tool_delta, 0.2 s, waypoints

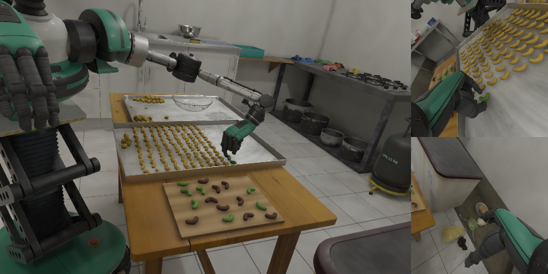R -231 153 372, 0 100 0, 77 0 -64, 96, tips 15 -12 123, 21 106 124, 4 106 125, -13 107 122, -28 104 102. L 153 460 906, 0 100 2, 90 -1 44, 9, tips 15 -29 124, 15 -65 125, 7 -42 72, -10 -42 63, -22 -41 57. Base. Camera 490, 5 41 91, 99 -13 0

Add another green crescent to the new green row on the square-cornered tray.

R500500500 L486482471500500492501t500501500i500499500m500499501r500500501l500500500 B500500500
